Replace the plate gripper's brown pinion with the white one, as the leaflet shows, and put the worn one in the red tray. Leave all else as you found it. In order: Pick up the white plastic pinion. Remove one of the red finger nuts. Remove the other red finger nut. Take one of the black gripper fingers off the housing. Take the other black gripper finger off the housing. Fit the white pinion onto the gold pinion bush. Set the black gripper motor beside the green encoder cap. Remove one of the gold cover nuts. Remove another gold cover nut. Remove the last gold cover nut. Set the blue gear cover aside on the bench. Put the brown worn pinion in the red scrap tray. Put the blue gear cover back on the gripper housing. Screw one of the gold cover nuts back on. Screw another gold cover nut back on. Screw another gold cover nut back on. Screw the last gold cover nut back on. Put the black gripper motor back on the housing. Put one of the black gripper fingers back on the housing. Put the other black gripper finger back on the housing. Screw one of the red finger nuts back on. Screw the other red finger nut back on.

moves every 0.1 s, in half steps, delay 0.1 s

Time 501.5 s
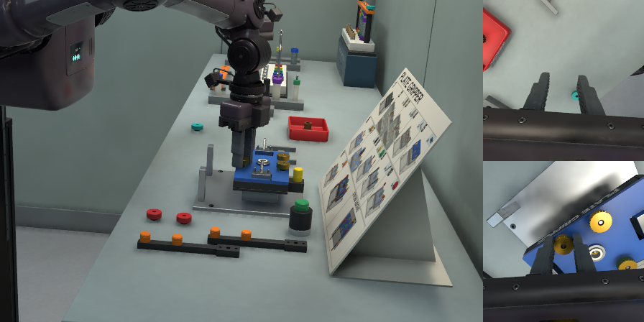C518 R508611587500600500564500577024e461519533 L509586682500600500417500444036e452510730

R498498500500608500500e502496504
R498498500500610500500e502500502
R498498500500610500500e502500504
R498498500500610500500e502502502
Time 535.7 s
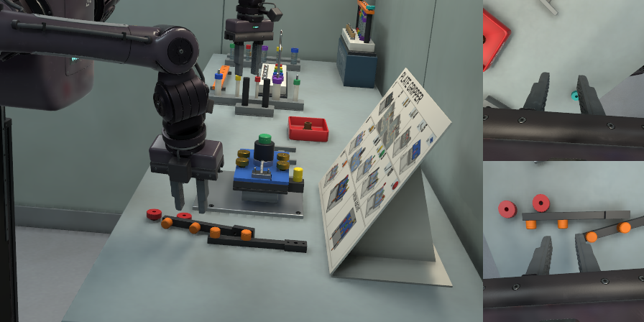C518 R486616536510594531596499472030e410536491 L509586682500600500417500444036e452510730

hold
hold
R501514508
R503530516502498498500e516514501
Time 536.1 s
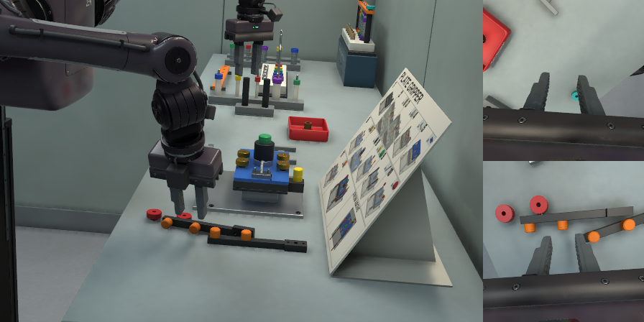C518 R486617536510594532595500469030e409537491 L509586682500600500417500444036e452510730

R501534516
R501530512500500500500
R501522510
R499516508
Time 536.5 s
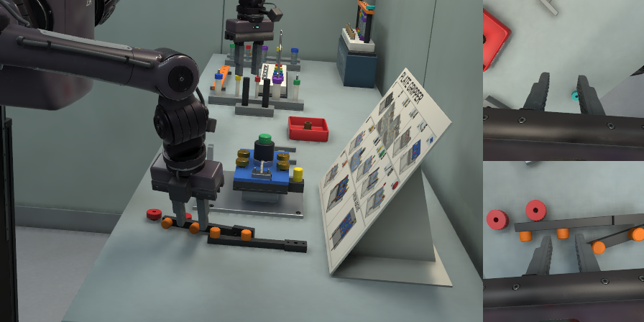C518 R487624539510594533595500470030e412539491 L509586682500600500417500444036e452510730

R500510504
hold
hold
hold
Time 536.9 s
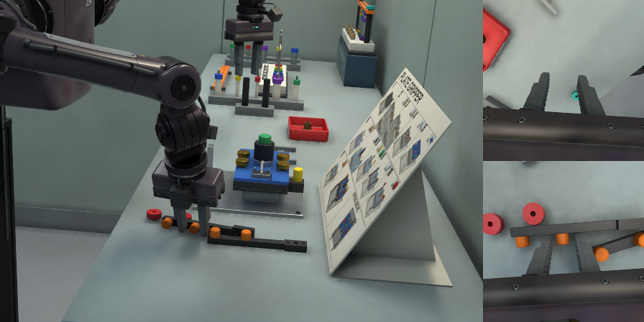C518 R488627540510594533595500470030e414540491 L509586682500600500417500444036e452510730

R498498502500500500470
hold
hold
R498500500
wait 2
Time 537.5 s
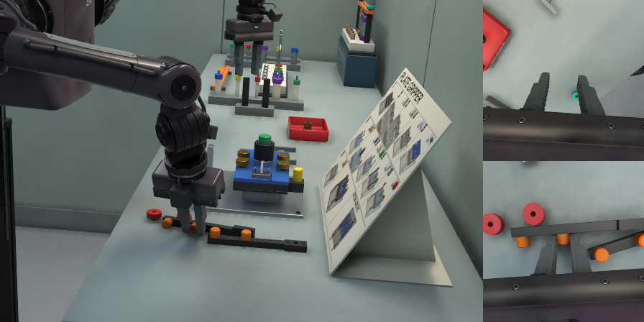C518 R488627540510594533595500470016e414540491 L509586682500600500417500444036e452510730

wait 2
R498496500
R498490500
R498480502
R498472502
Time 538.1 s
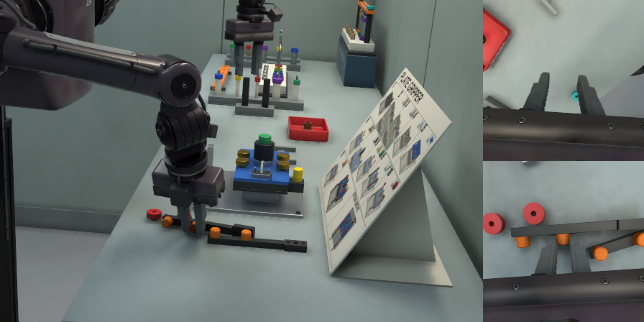C518 R488626540510594533595500470016e414539491 L509586682500600500417500444036e452510730

R498466502
R498460502
R498462494492494493500
R499470482477486484500
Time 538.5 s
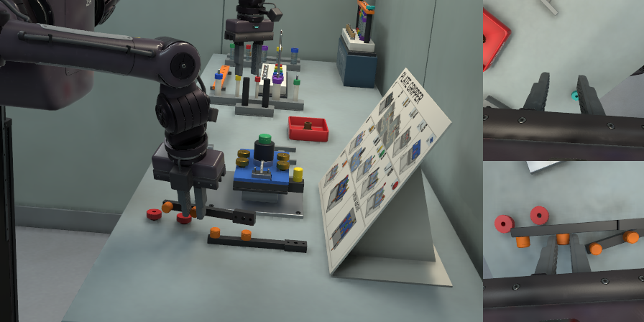C518 R488618540511594532595499470016e412538491 L509586682500600500417500444036e452510730

R498476474465480479500
R496480468461478481500
R497484464461476483500
R497486460459476483500
